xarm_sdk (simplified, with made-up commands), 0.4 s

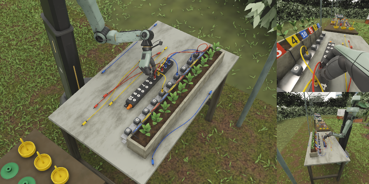R 268 -530 866, 22 -48 -85, -94 -33 -6, 0, tips 20 44 148, 21 70 151, 9 54 77, -13 52 68. Base. Camera -545 -1541 2270, 36 52 -77, 83 -56 0
arm.set_servo_cartesian([268.3, -529.6, 866.3, -176.2, -31.4, -72.7])
arm.set_gripper_position(0)
arm.move_thumb(19.9, 44.5, 148.4)
arm.move_index(21.3, 69.7, 151.2)
arm.move_middle(8.6, 54.1, 76.6)
arm.move_ring(-13.5, 51.6, 68.0)
base.move(0.0, 0.0, 0.0)

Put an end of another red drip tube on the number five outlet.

arm.set_servo_cartesian([268.3, -529.7, 857.4, -176.1, -31.2, -72.7])
arm.move_thumb(22.0, 64.0, 141.4)
arm.move_index(25.3, 49.8, 143.2)
arm.move_middle(8.6, 54.0, 76.8)
base.move(0.1, 0.0, 0.0)
